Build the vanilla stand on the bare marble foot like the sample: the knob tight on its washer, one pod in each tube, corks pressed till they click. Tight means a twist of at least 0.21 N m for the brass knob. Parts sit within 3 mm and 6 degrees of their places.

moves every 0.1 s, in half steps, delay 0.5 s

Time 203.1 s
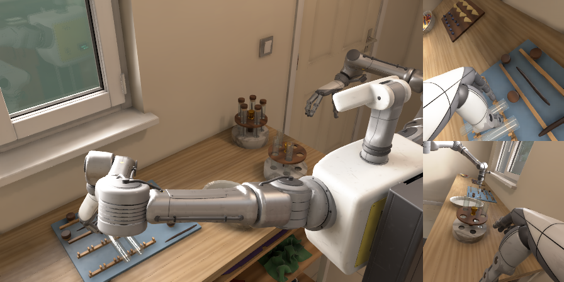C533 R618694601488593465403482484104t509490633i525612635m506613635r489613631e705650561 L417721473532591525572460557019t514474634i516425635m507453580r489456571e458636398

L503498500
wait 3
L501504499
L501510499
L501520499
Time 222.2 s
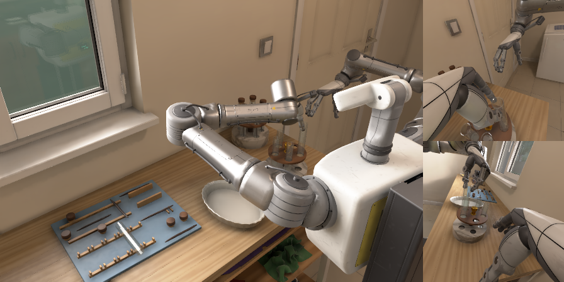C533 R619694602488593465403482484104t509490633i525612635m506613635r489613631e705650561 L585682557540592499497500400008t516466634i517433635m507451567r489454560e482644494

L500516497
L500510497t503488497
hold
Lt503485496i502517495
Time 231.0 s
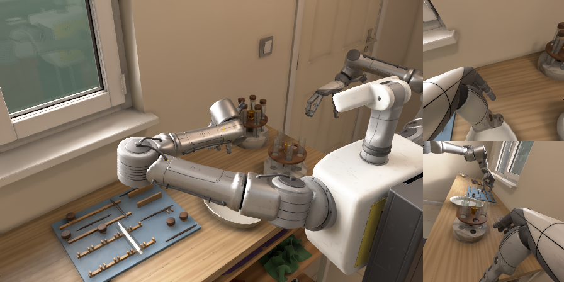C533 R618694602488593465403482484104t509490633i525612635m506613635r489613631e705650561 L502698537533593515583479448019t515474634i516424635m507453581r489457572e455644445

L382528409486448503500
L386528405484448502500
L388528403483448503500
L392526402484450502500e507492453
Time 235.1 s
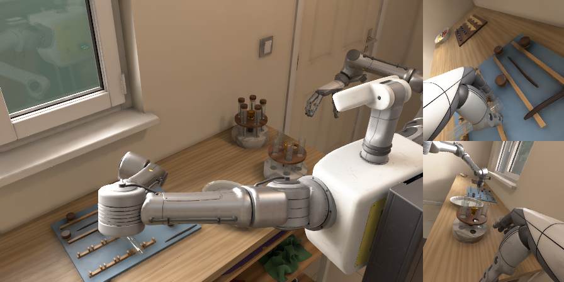C533 R618694601488593465403482484104t509490633i525612635m506613635r489613631e705650561 L426731481514598511578482560013t515470634i516428636m507453581r489457572e454646407

Lt501491498i501508498r500500497
Lt500492498m500500497r500500497
Lt500492498m500500497r500500497
Lt500493499m500500497r500500497
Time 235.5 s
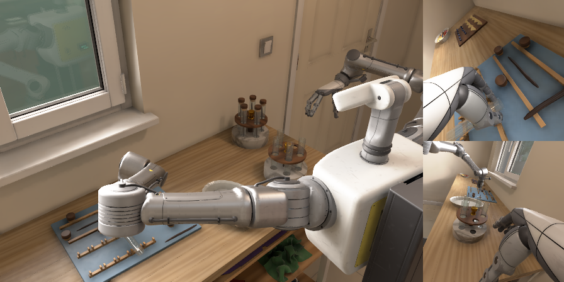C533 R618694601488593465403482484104t509490633i525612635m506613635r489613631e705650561 L426731481514598511578482560012t515470634i516430636m507453580r489456571e454646407

Lt500493499m500500497r500500497
Lt500493499m500500497r500499497
L500494497
L501486496499500501500t500493498m500500497r500499498
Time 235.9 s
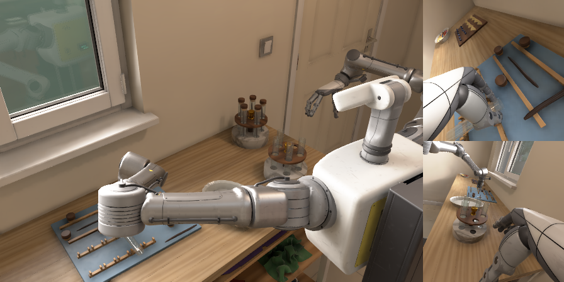C533 R618694601488593465403482484104t509490633i525612635m506613635r489613631e705650561 L426731481514598511578482560010t515469634i516431636m507453576r489456567e454646407

L504470493497500503500
L507456490497500503500
L513440484496500507500
L518430481493500510500
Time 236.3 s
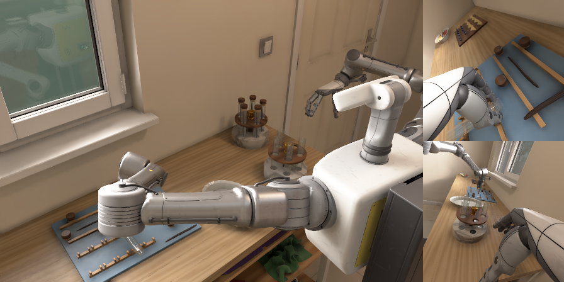C533 R618694601488593465403482484104t509490633i525612635m506613635r489613631e705650561 L426731481514598511578482560011t515469634i516431636m507452572r489455563e454646407

L525424477492500511500
L529422470490498510500
L534420463490498510500
L532416462490500510500
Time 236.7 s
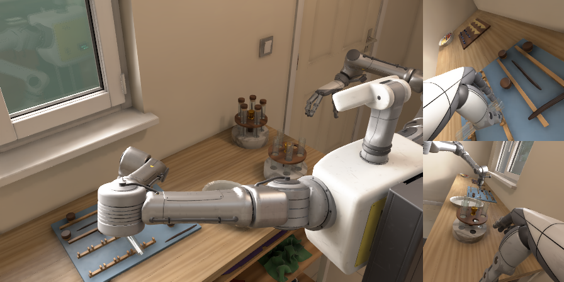C533 R618694601488593465403482484104t509490633i525612635m506613635r489613631e705650561 L428721478510599508579487561011t515469634i516431636m507452570r489455562e455643405

L524412473
L513412487496500501500
L503430494
L500456497
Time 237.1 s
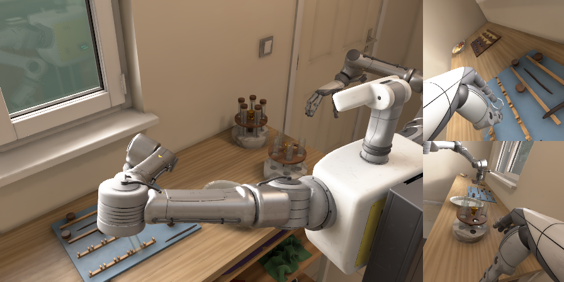C533 R618694602488593465403482484104t509490633i525612635m506613635r489613631e705650561 L433705472502600502579497562011t515469634i516431636m507453570r489455562e457637400

L501478499t500493498m499499500r500499500
L501492499t500493498
Lt500493498
L500498497t500493499
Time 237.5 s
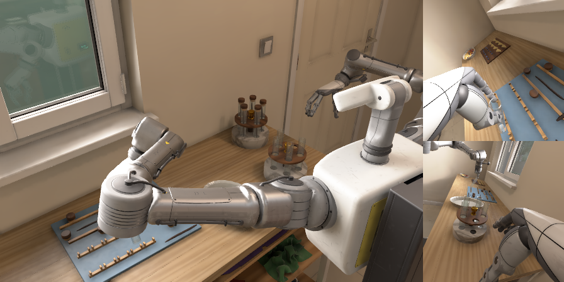C533 R618694601488593465403482484104t509490633i525612635m506613635r489613631e705650562 L436691469500600500579500561011t515469634i516431636m507453570r489455562e460632396

Lt500493499
Lt500493499
L507496504500504500500t501485496i502514496e499496507
L521492515501512499500t502475491i504524491e499492510
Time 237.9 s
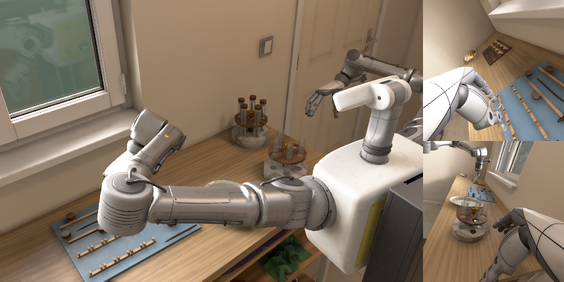C533 R618694601488593465403482484104t509490633i525612635m506613635r489613631e705650561 L436688470500600500579500561011t515469634i516431636m507452570r489454562e460632396

L543486536506524497500t503469488i506530487
L568478559508538494500t503470488m500500499r500500499
L587472577510548493500t503470488i506531487
L597470584510554490500t503470488m500500498r500499498
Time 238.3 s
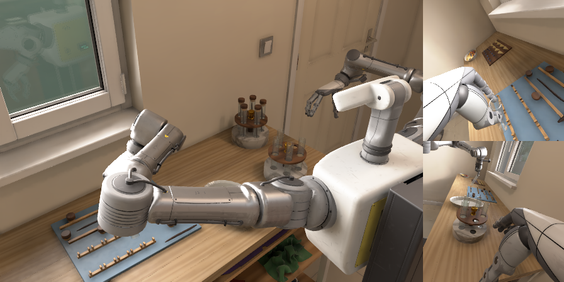C533 R618694601488593465403482484104t509490633i525612635m506613635r489613631e705650561 L436688470500600500580500560010t515468634i516431636m507452570r489454562e460632396

L598470586510556490500t503470488
L600468584513558490500t503470488
L600468584513558490500t503470488e493490552
L601468583511558489500t503470488e495488559
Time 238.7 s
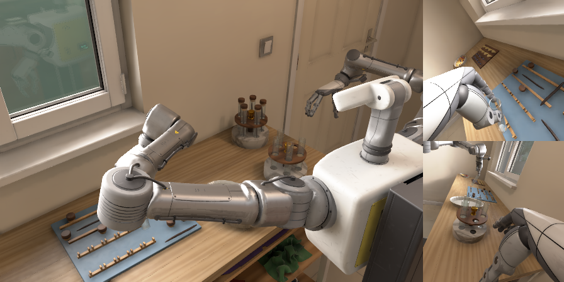C533 R618694601488593465403482484104t509490633i525612635m506613635r489613631e705650561 L448684481504600504592495540009t516467634i516431635m507452569r489454562e459630401

L601468583511558489500t503470488e496492566
L601470583511556489500t502470488e495498568
L601470580513556490500t502470488e498500571
L602468578513558490500t502470488e501500574
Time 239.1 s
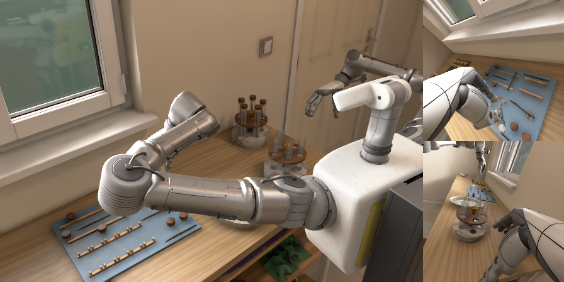C533 R618694602488593465403482484104t509490633i525612635m506613635r489613631e705650562 L469678499512599508599488500009t516467634i516431635m507452568r489453560e457629411

L604468577513558490500t502470488e503502576
L604470577511558489500t502470488
L605468576511558489500t502470488
L605470573513558490500t502470488
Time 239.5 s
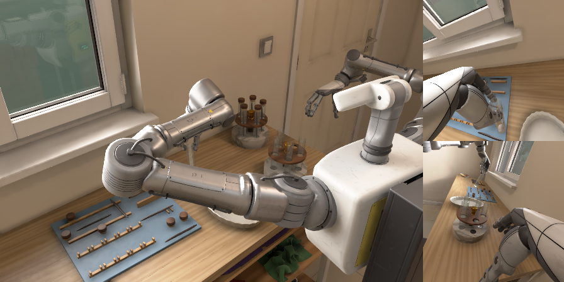C533 R618695602488593465403482484104t509490633i525612635m506613635r489613631e705650561 L490672516521597507590483461009t516467634i516431635m507452568r489453560e456628425

L605470570514556489500t502470488
L605470567513556487500t502470488
L608468564511556489500t502470488e528510589
L611468561513558490500t502470488
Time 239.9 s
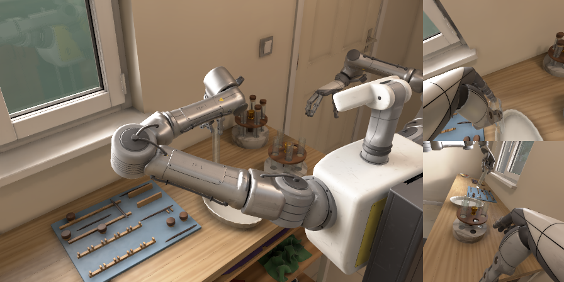C533 R618694602488593465403482484104t509490633i525612635m506613635r489613631e705650561 L511666532530595503566482427009t516467634i516431635m507452568r489453560e458628441

L612468560513558490500t502470488
L611470559511556489500t502470488
L611470559511556489500t502470488
L612470557514556489500t502470488
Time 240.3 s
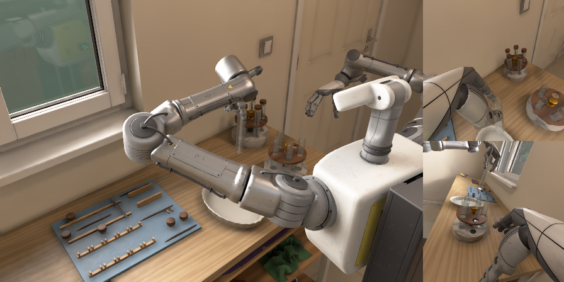C533 R618694602488593465403482484104t509490633i525612635m506613635r489613631e705650561 L533660546536593497531485406009t516467634i516431635m507452568r489453560e462630459

L611478556514556489500t502470488
L608490553511554489500t502470488
L591514545508544491500t502470488e570532574
L564542532507530493500t502470488
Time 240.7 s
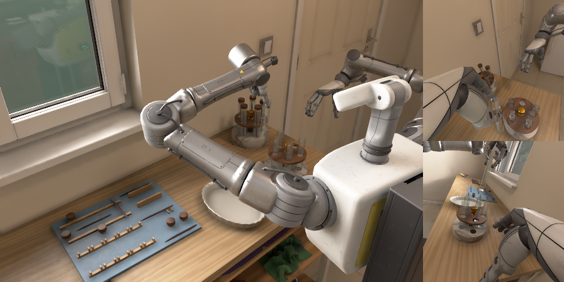C533 R618695602488593465403482484104t509490633i525612635m506613635r489613631e705650561 L556654558539591488490491401009t516467634i516431635m507452568r489453560e472632479

L534560517506518494500t502470488
L513566504t502470488
L503566497501502499500t502470488
L500564497t502470488
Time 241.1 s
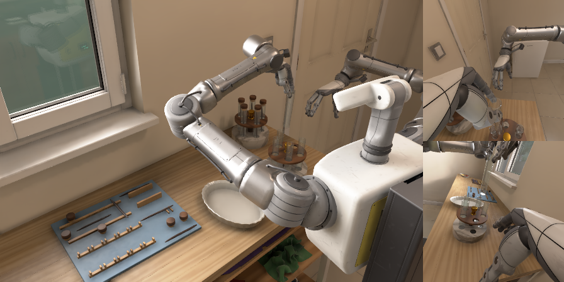C533 R619695602488593465403482484104t509490633i525612635m506613635r489613631e705650561 L578653569538590479454499411009t516467634i516431635m507452568r489453560e487637497

L500552497t502470488
L500536497t501470488
L499518496t501470488
L499506496t501470488
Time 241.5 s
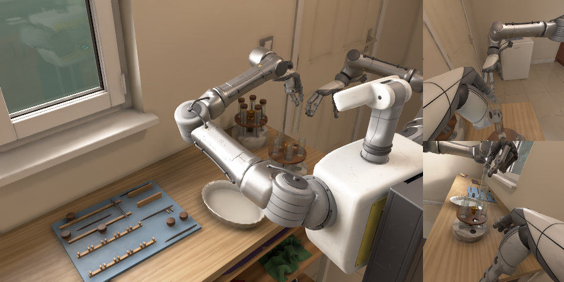C533 R618694602488593465403482484104t509490633i525612635m506613635r489613631e705650561 L583666571538590478447502415009t516467634i516431635m507452568r489453560e489647500

Lt501470488
Lt501470488
Lt501470488
Lt501470488
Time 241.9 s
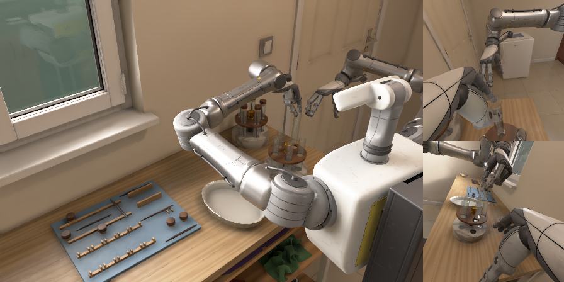C533 R619695602488593465403482484104t509490633i525612635m506613635r489613631e705650561 L583675571539590478447502415009t516467634i516431635m507452568r489453560e488652500

Lt501470488
L499496496t501470488
L497496494t501470488
Lt501470488
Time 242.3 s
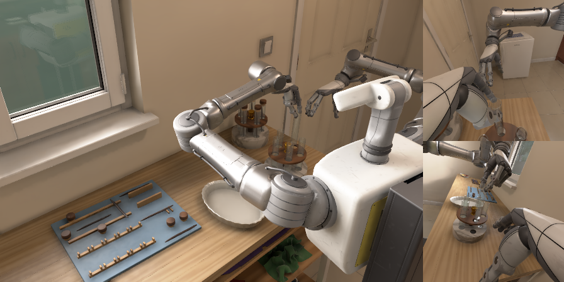C533 R619695602488593465403482484104t509490633i525612635m506613635r489613631e705650561 L583675571539590478447502415009t516467634i516431635m507452568r489453560e488652500

Lt501470488
L500498497t501470488
Lt501470488
L497504497499500496500t501470488
L496508499497500492500t501470488
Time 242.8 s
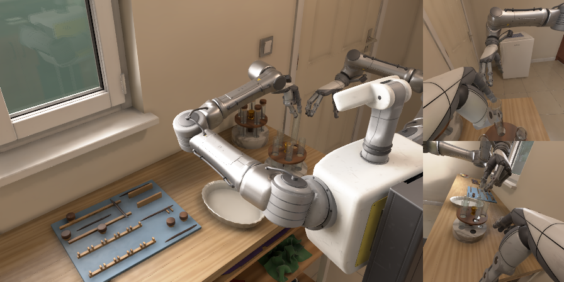C533 R618694602488593465403482484104t509490633i525612635m506613635r489613631e705650561 L582675571539590478447502415009t516467634i516431635m507452568r489453560e488652500

L496510499497500492500t501470488
L497508497t501470488
L499506496t501470488
L501504496t501470488
L500506497t501470488
L500506497t501470488
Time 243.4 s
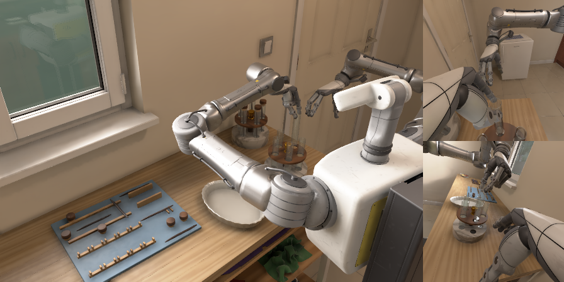C533 R618695602488593465403482484104t509490633i525612635m506613635r489613631e705650561 L582676571543587477447503415009t516467634i516431635m507452568r489453560e487655499

L499504496t501470488
Lt501470488
Lt500470488
Lt500470488
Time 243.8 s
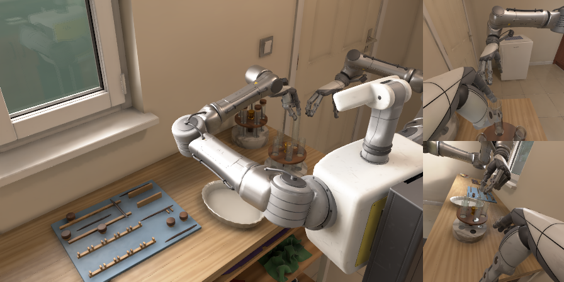C533 R619694602488593465403482484104t509490633i525612635m506613635r489613631e705650561 L582678571543587476447503415009t516467634i516431635m507452568r489453560e487656499

L500498497t500470488
L500506497t500470488
L500516497t500470488
L499532496t500470488e500512500
L500544497t500470488e497520497
L500554497t500470488e501532499
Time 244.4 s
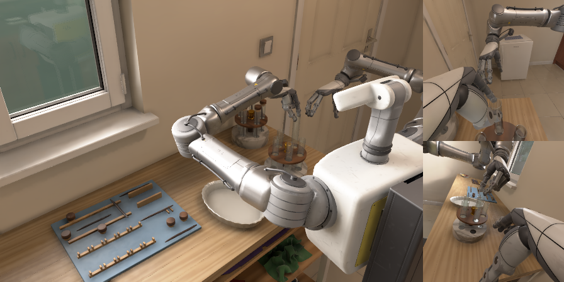C533 R618694602488593465403482484104t509490633i525612635m506613635r489613631e705650561 L582679571543587477447503415009t516467634i516431635m507452568r489453560e487657499

L500556497t500470488
L499544496501500501500t500470488
L499534496t500470488
L500516497t500470488
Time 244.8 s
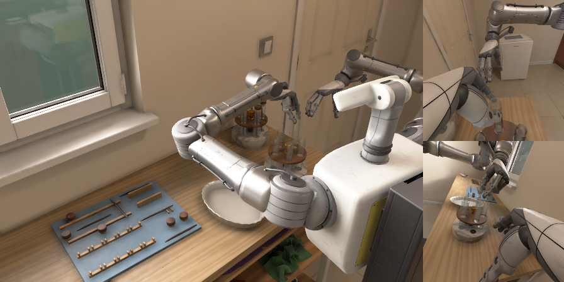C533 R618694602488593465403482484104t509490633i525612635m506613635r489613631e705650561 L582684571542587476447503415009t516467634i516431635m507452568r489453560e486659499

L500508497t500470488
L500502497t500470488
Lt500470488
Lt500470488
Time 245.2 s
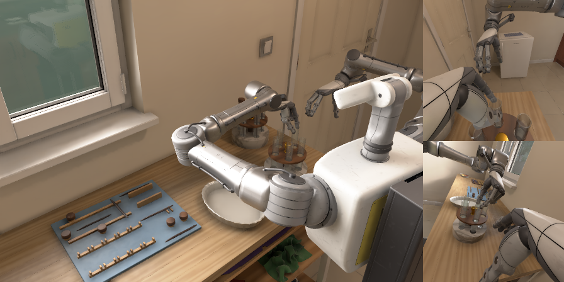C533 R618695602488593465403482484104t509490633i525612635m506613635r489613631e705649561 L582694571542588477447503415009t516467634i516431635m507452568r489453560e486665498

Lt500470488
Lt500470488
L499502496t500470488
L499506496t500470488
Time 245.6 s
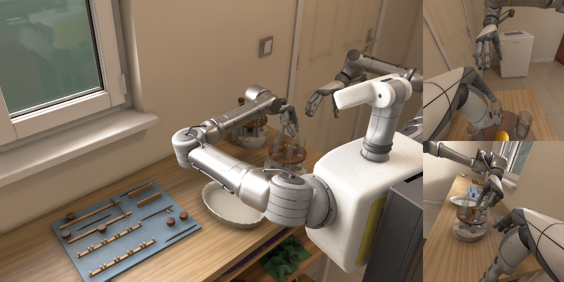C533 R618695602488593465403482484104t509490633i525612635m506613635r489613631e705649561 L582696571542588477447503415009t516467634i516431635m507452568r489453560e486666498

L500506497t500470488
Lt500470488
Lt500470488
Lt499470488
Lt499477492i504524491
Lt499492498i501508498
